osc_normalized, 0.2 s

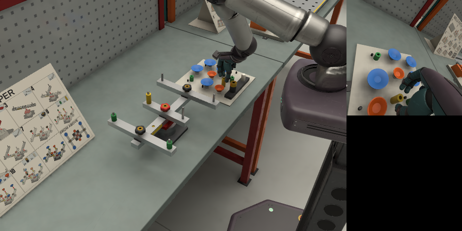R 400 -282 56, 0 0 -100, 61 -79 0, 30, tips 15 24 124, 23 69 125, 7 69 125, -10 40 66, -21 39 60. Base. Camera 165 952 909, 27 -71 -65, -94 -35 0

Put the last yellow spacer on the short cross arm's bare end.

[0.002, 0.003, -0.059, 0.000, 0.000, 0.000, 0.38, 0.000, 0.000, 0.000, 0.000, 0.000, 0.000, 0.000, 0.000, 0.000, 0.000, 0.000, 0.000, 0.000, 0.000, 0.000, 0.000, 0.000, 0.000]
